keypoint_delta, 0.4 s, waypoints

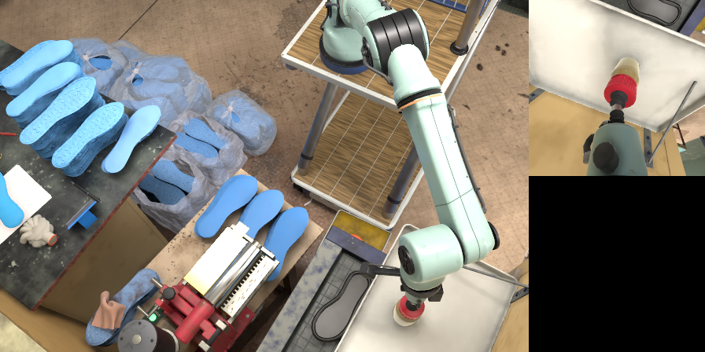R 197 930 183, 2 97 -23, 3 23 97, 40. Camera 1475, -9 88 46, 100 10 0

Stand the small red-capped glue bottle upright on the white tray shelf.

R500495500500500499500500499
